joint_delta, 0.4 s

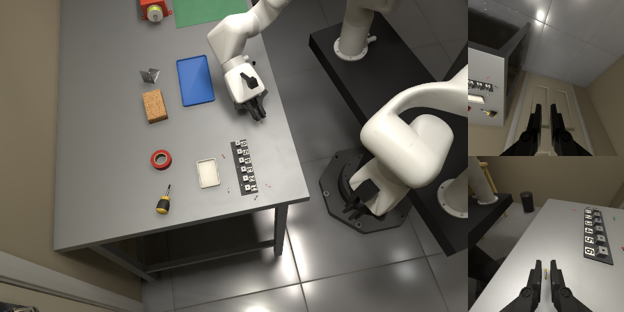R joints 38 27 -41 116 76 85 -140, 526 -123 34, -12 86 -50, 99 14 0, 13. L joints 106 23 -117 113 -155 -54 -9, 460 303 184, 42 7 -91, -18 98 0, 13. Camera 759 496 1042, -10 -45 -89, -93 36 -8

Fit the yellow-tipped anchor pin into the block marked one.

R495511506497503502490500 L499501501499500500501500
